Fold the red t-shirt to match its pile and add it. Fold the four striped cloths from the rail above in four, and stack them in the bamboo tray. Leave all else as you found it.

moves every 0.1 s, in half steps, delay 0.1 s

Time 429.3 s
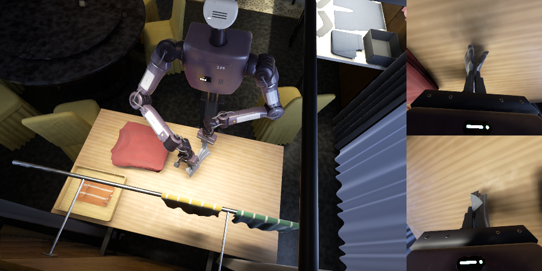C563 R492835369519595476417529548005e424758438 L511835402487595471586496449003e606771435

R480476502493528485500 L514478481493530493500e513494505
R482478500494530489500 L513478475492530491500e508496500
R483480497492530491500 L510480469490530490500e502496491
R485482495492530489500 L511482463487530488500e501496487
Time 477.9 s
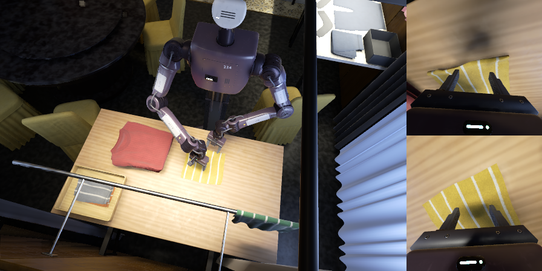C563 R503853377498599483414507551070e446766438 L525853408484596477585501448070e617770436

R513508473509476502504 L481508496507476496504
R513508473509476502500 L480508494507476496500
R513508475509476502500 L480510494507474496500
R513508475509476502500 L478510494507474494500
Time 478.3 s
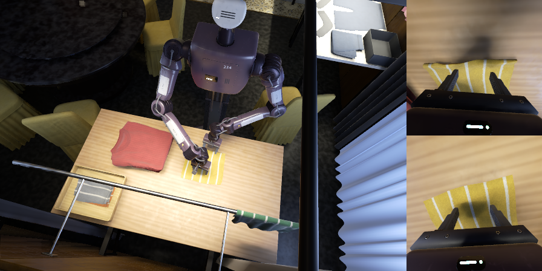C563 R506855370499599489406502534074e454763429 L520855406490598480594502465074e609774441

R513510477508476500500 L478510494505476495500
R507518486504486501500 L487518497502486498500
R501528496500496500503 L498526500500496498503
R500528502 L501526504
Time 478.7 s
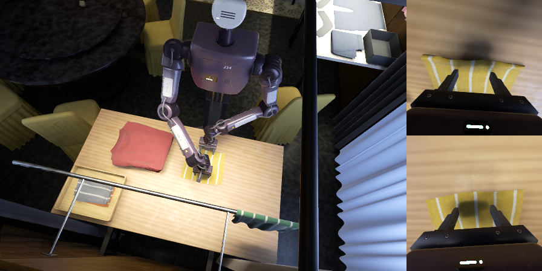C563 R509858365499600495402500519074e463760422 L516858405496599483598500481074e600777442

R501520504 L498520502
R501514504 L500516502
R498512502500500500503 L500512502500500500503
L500506500500500502497
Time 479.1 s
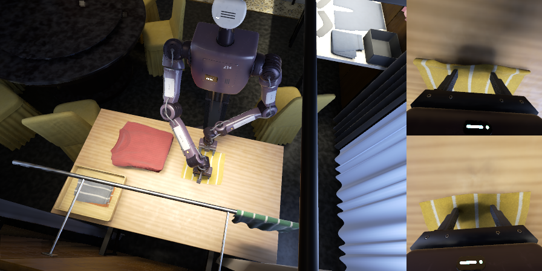C563 R509863365499600495402500519077e466760422 L517863405497599483598500481077e599777442

R498504502500500500497
hold
L500504502500500498496
hold
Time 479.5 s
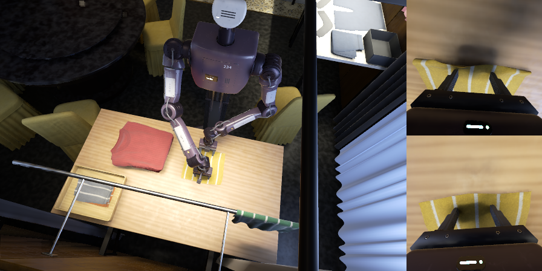C563 R509864365499600495402500518074e467760422 L517863405496599483598500481074e598777442

L500504502500500500503
hold
R498504502500502500503
hold
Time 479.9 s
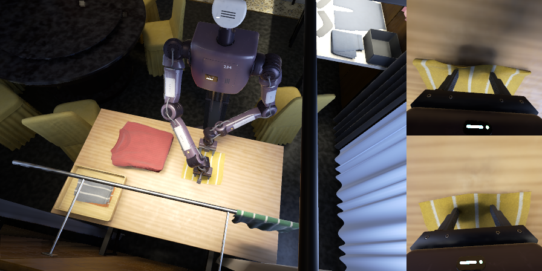C563 R509864365499600495402500518074e467760422 L516863405497599483598500482073e598777442

R498504502498500500493 L502504502500500500490
L503504503500500500490
R499504504500500500490 L503504503500502500490
R499504506500500500490
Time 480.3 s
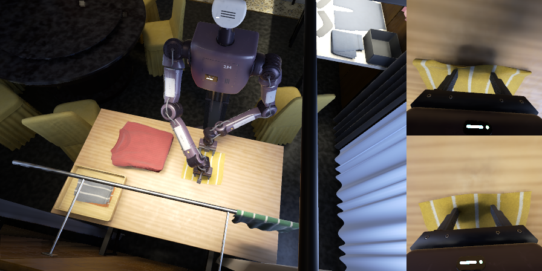C563 R509864365499600495402500518077e466760422 L516863405497599483598500482076e598777442

R499504506500502500490 L503504505500500500500
R498504509 L502504508500500500490
R498504509500500500490 L502504508500500500490
R500504508 L503504505500500500490
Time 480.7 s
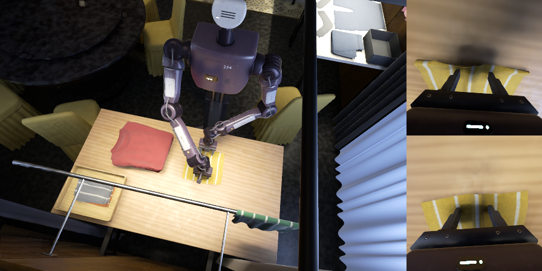C563 R509864365499600495402500519064e466760422 L516863405496598483598500481066e599777442

R498504509500500500490 L503504505
R498504509500500500490 L504504507500500500490
R498504509502500500490 L502504508500500500490
R500504508502500500490 L501504506500500500490
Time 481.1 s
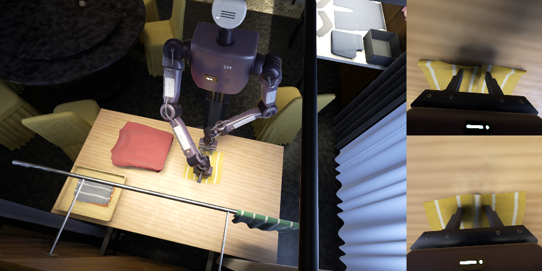C563 R509864366499600494402500519054e465760423 L517863406496598483598500481052e599777442

R500504508500500500490 L501504506500500500490
R500504508500500500490 L503504505500500500490
R497504507500500500490 L503504505502500500490
R497504507500500500490 L504504507502500500490
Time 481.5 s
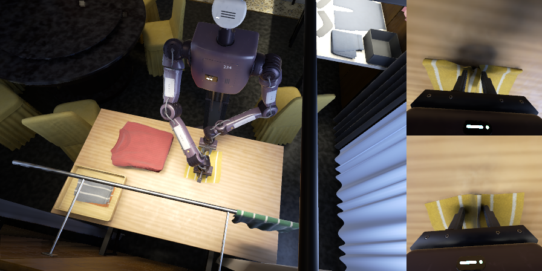C563 R509864367499600495402500519044e465761423 L517863406496598482598501481032e599777442

R497504507500500500490 L502504508500502500490
R498504509500500500490 L502504508500502498490
R498504509500500500490 L501504506500500498491
R500504508500500500490 L503504505500500500493
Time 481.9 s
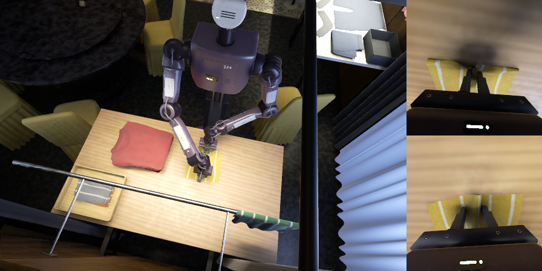C563 R509864367499600494402500518035e465761423 L517863407496598483598500481013e599777442

R500504508502502500490 L503506505500500500495
R498504509502502500490 L502506508500500500495
R498504509500500500490 L504504507502500500495
R499504506500500500490
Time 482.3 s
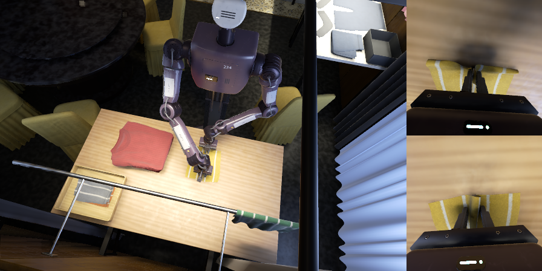C563 R510864368499600495402500519025e464761424 L517863407496598482598500481009e600777442

R499504504500500500490 L501506506
R499504504500500500490
R499504504500500500491
R497504505500500500492
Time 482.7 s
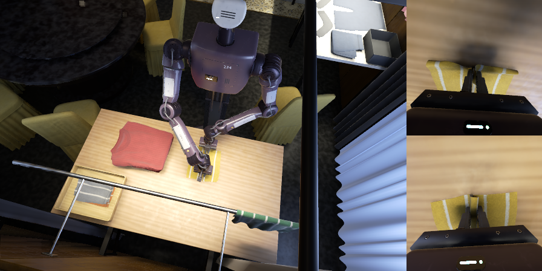C563 R510864368499600495402500519015e464761424 L517863407496598483598501481009e600777442

R497504505500500500492
R497504505500500500494
R497504505500500500495
R497504505500500502495
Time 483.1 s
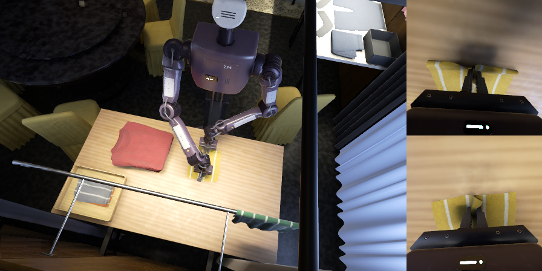C563 R510864368499600494402500519011e464761424 L517863407496598483598501481009e600777442

R497504505500500502495
hold
R497504505500500500495
R497504505500500500495
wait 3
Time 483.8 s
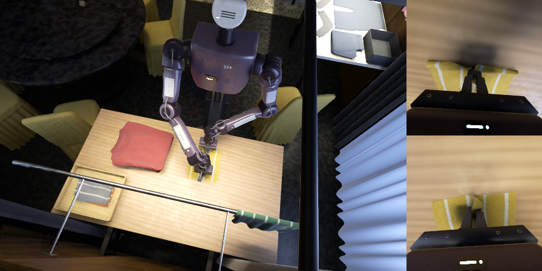C563 R510864368499600494402500519009e464761424 L517863407496598483598501481009e600777442

R495494505 L503494505
R495484503 L503486505
R498476502 L498478502
R498472502 L498476502
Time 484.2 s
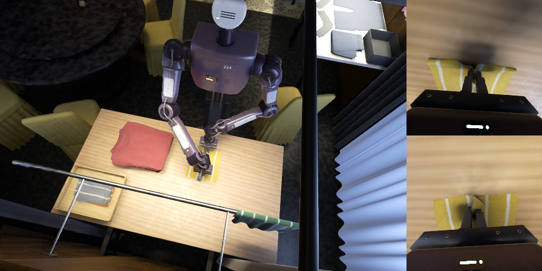C563 R509862368499600495402500518008e463761424 L517861408496599484598501481008e600777443

R498468502500502498500 L500470502496502501500
R500464502497502495500 L502466502
R498462502496502493500 L502464502496502499500
R498464502497502495500 L500466502496502499500
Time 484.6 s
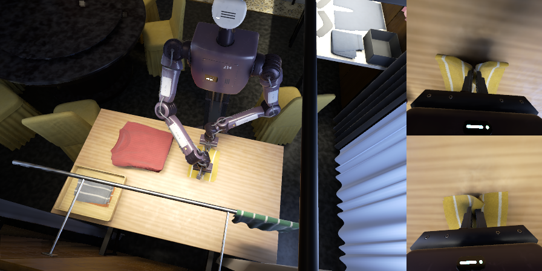C563 R509854368501600493402503520008e458761425 L517855408496598482598501480008e603776442

R498480502 L500478502
R498494502
hold
R502498502500500498500
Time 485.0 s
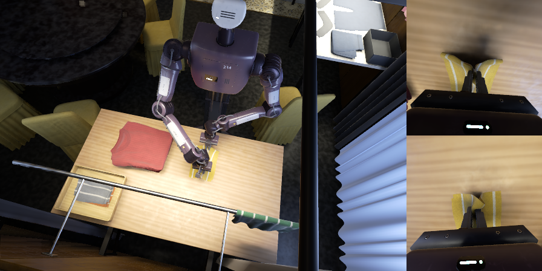C563 R509851368503600492402505520008e455761426 L517851408496598480598500479008e605776441

hold
hold
R498500502
hold
R496486501497506497500 L504486499496506501500
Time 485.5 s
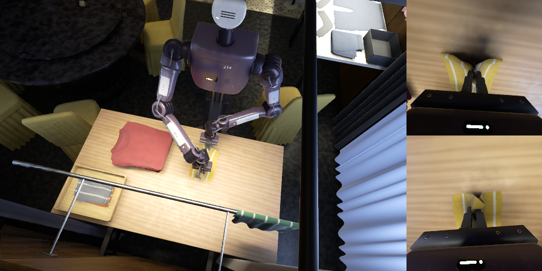C563 R509851368504600492402505520008e454761426 L517851408496598480598500480008e605776441

R490462500494514489500 L509462494492514502500
R484448501490520484500 L512448491491520504500
R482444500490524482500 L512444491489522504500
R482452502492524483500 L514452489490524500500e534480476
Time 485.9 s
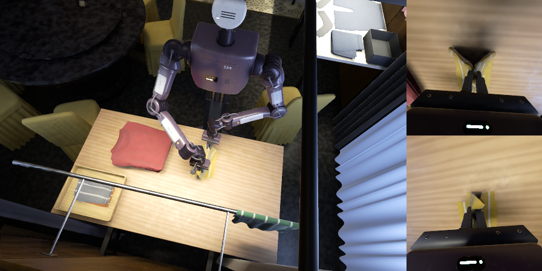C563 R507842368512598486406516531008e447761430 L520842406491596475595501468008e610773438

R482466502493526485500 L513466485491528498500
R480476502493528485500 L514476481493530495500
R480476502493530485500 L516478480495530495500
R480476502493530487500 L517478482495528495500
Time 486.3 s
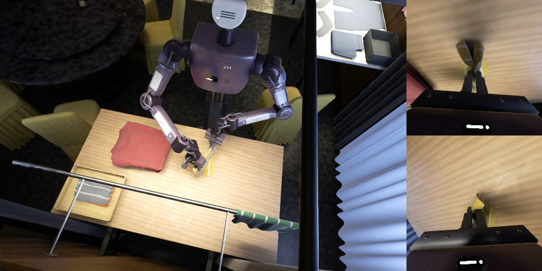C563 R502835368519595477418528549008e437762439 L523835402487595471586496448008e617769434

R480478502493528487500 L515478485493528495500
R480478502493528487500 L514478479491530494500
R482480502492530490500 L512480471490530490500
R481480498492530491500 L509480465489530488500
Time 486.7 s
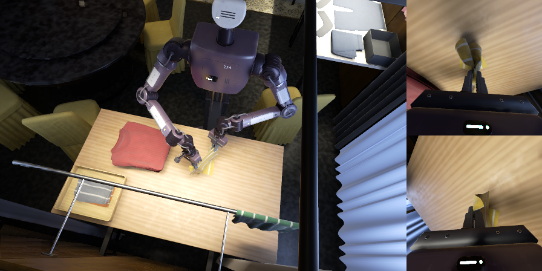C563 R498830368522592467434539564002e431762447 L526830397484594469571489431008e621767435

R482482500492530491500 L509482465487530488500
R482482500492530490500 L507482466487530488500
R482480500492530490500 L509482465487530488500
R484478499490528492500 L507480466488528490500
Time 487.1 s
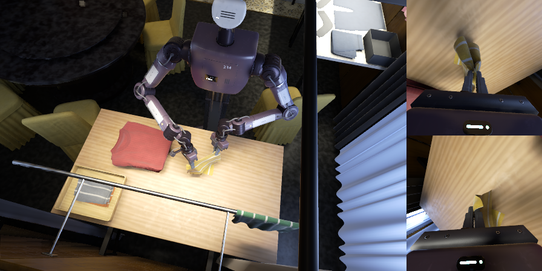C563 R494826367520588457454547575003e427762455 L528826389485592464551476418008e622766431

R487480497491526496500 L503480467486524491500
R489480496491524496500 L501480467484522491500
R491480494489522496500 L500480463484522491500
R491482496489522498500 L500480463484522491500
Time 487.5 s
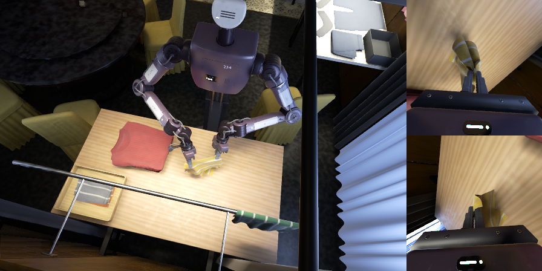C563 R491821366514584447471554579003e425762460 L528822380484589457533463413008e623762424

R491480498489522496500 L501480465484520491500
R489478498489522496500 L501480465484520491500
R489478498491522496500 L499480467484522491500
R490474492489524498500 L498474462482522492500
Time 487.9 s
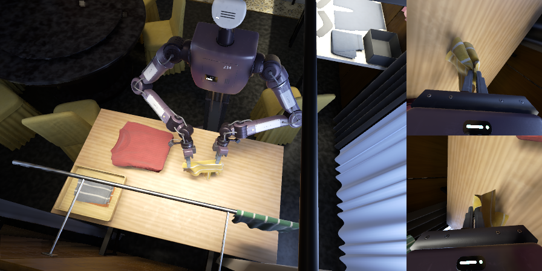C563 R488817365506579439486561578003e423761463 L528817372482584449515451414008e625756414

R493466487487526499500 L494464454478522494500
R493460487485526499500 L492460451477522497500
R493458487486526501500 L492458451477522497500
R493458487486526501500 L492458451475522497500
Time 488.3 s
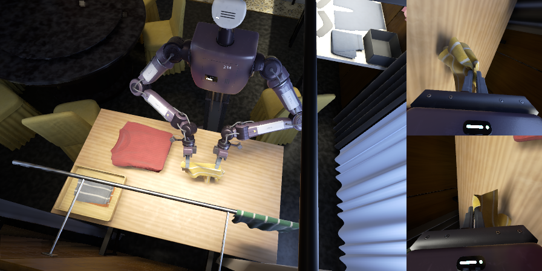C563 R487810363495573432502568573003e422759460 L526810361476576439498437422008e626747405

R493458487485526499500 L490458451475524497500
R492468491490520500500 L494466462481518498500
R496484499494510501500 L497484484492508500500
L500496500
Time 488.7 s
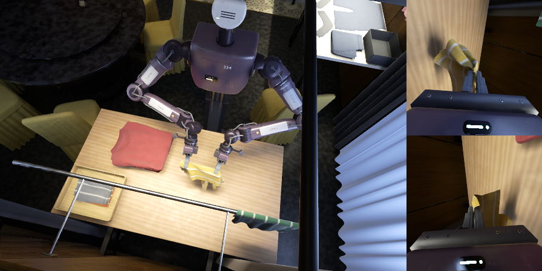C563 R485802360483567428513574566003e421754448 L525802351468566432487426434008e628738400

hold
hold
hold
hold
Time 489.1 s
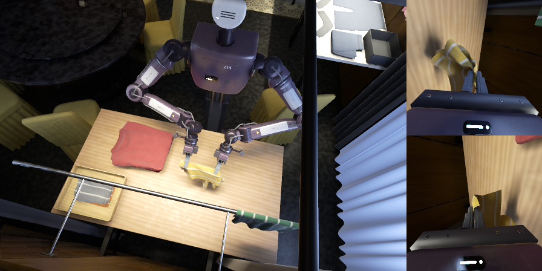C563 R485802360482567428513575565003e420753446 L525802352468566432486426434008e628738400

hold
hold
hold
hold
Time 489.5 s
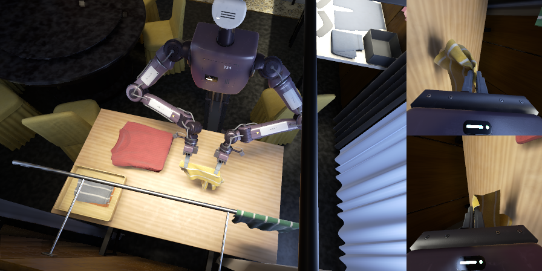C563 R485802360482567428513574565003e421753446 L525802352468566432486426434008e628738400

hold
R500498502
hold
hold
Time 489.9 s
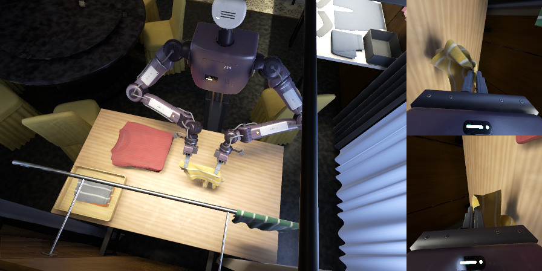C563 R485802360482567428513575565003e421753446 L525802352468566432486426434008e628738400

hold
hold
hold
hold
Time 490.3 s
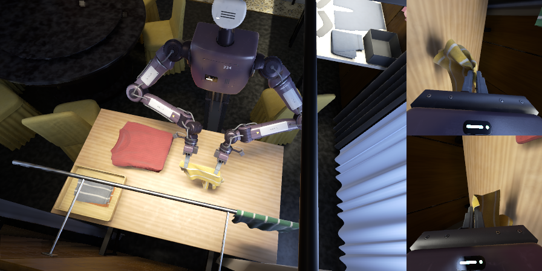C563 R485802360482567428513574565003e421753446 L525802352468566432486426434008e628738400

hold
hold
hold
hold
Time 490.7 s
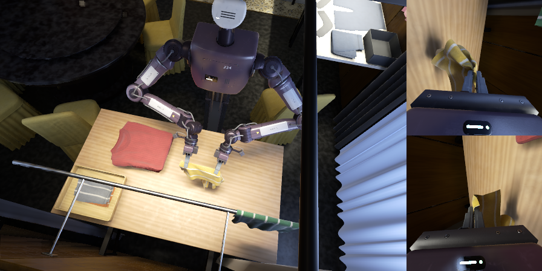C563 R485802360482567428513575565003e421753446 L525802352468566432486426434008e628738400

hold
hold
hold
hold
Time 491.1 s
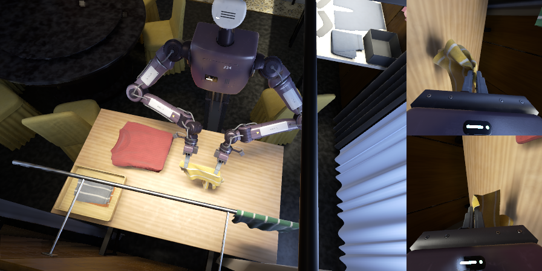C563 R485802360482567428513575565003e421753446 L525802352468566432486426434008e628738400

hold
hold
hold
R501498504500500500510 L500496502
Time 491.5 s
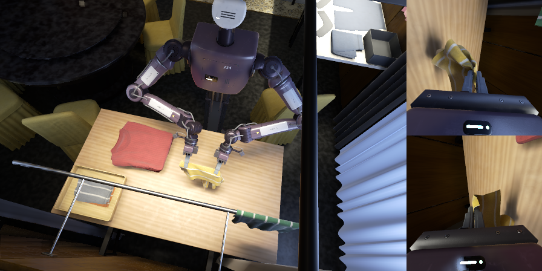C563 R485802360482567428513575565003e421753446 L525802352468566432486426434008e628738400

R505494503 L500486502
R509488502500500498524 L500478502
R511484502 L501474504
R511484502500500500530 L501472504e502492498
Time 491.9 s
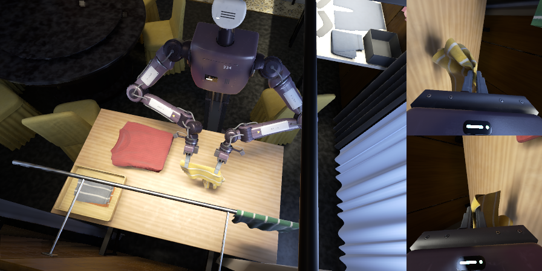C563 R486800360483567428514574565015e421753446 L525799351468566432486426434008e628738400

R510484500 L498472502
R507484505500500500503 L498472502
R494472528 L498472502
R480460551 L498474502
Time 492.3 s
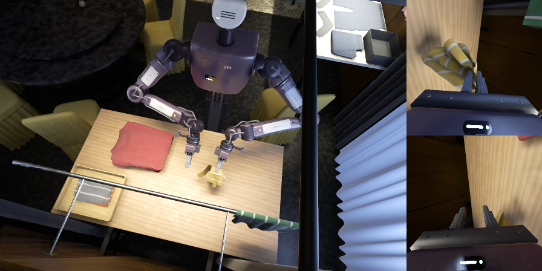C563 R488797360483567428514574566040e422753445 L525793351468566432486426434008e629736400

R479472545496506491500 L497482503508494509500
R484494530494512481500 L492492502515486515500
R488504521493512479500 L492498500518484517500
R489504517491512479500 L493498497520484518500
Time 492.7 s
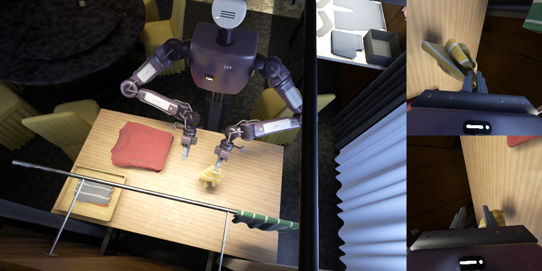C563 R483792368485566427525574562040e415746447 L523790352467569435497430428008e629739402

R492504518491512479500 L493498497520482518500
R492504520491512479500 L494498499520482516500
R492504520493512479500 L492498500520482516500
R492504520493514477500 L492496500520482516500
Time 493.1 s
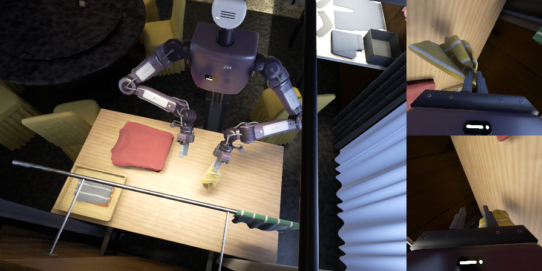C563 R481794372489564424542572555040e412745451 L522790350466574442515443419008e625744402

R496504519491514477500 L492496500517482515500
R496504517491512479500 L494496499519482514500
R497504517491512479500 L494498499519482514500
R499506516491512479500 L491498498519482514500e479506488
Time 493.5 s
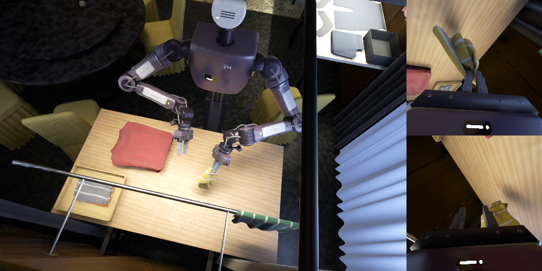C563 R479795375492561421559567545040e411745457 L520789350464578448533459415008e620748402

R501506516493512479500 L491496498519480514500
R501506516493512479500 L493494497519480514500
R503506516491512479500 L494496499521482512500
R507506515491512479500 L494496499519482512500
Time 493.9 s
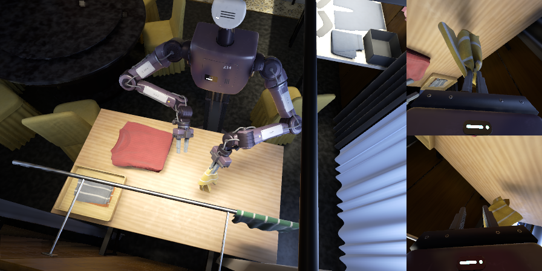C563 R479796378494558418574558536040e411746460 L518789349463581455549476416008e616750400

R509508514493512479500 L492498500519480512500
R509508514493512479500 L494498499521480510500e482494483
R511508514491514479500 L494496499521480510500e489482476
R513508514491514479500 L494496499521480510500e493478475
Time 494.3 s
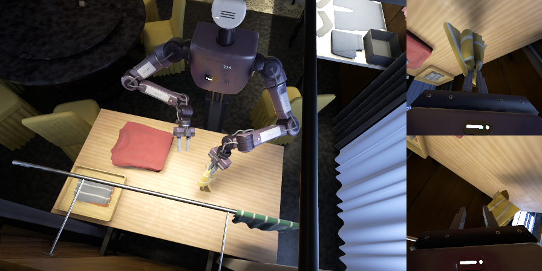C563 R481798381495554416585546525040e412749463 L517788348462585463563494423008e611750398

R515508513491512479500 L494496499521480510500e491478477
R517508513491512477500 L494496499521480510500e491476479
R519510512493512477500 L492496500520480508500e491478479
R519510512493512479500e521526514 L494496499520480508500e491476479
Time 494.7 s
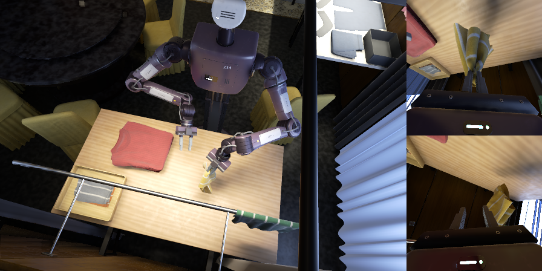C563 R484800383496549413594532513040e416754464 L515788348461587470574511434008e610745393

R519510512491512479500e526530525 L494496499520480508500e494476481
R521510512491512479500e529530529 L494496499520478508500e492476481
R523510511493512479500e531528530 L494496499520478506500e490476482
R523512511493512479500e531528532 L492496500520480506500e490476482
